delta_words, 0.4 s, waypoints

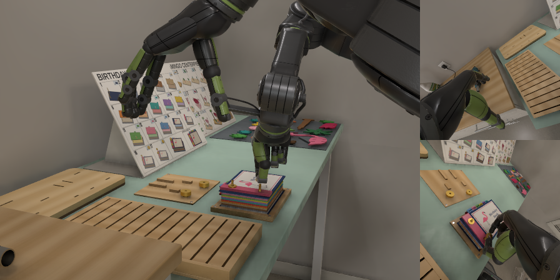R 110 287 852, 0 100 -1, 3 1 100, 5, tips 18 32 107, 18 60 108, 6 45 64, -10 42 58, -22 41 52. L -38 92 557, 0 100 0, 96 0 -29, 96, tips 15 12 123, 21 -106 124, 4 -106 125, -13 -107 122, -28 -104 102. Base. Camera 331, 0 23 97, 100 -2 0

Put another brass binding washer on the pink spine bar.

R down 8 close 5t500502498i501496498m500500500r500500501l500500500 L right 0 tipaway 0 B500500500
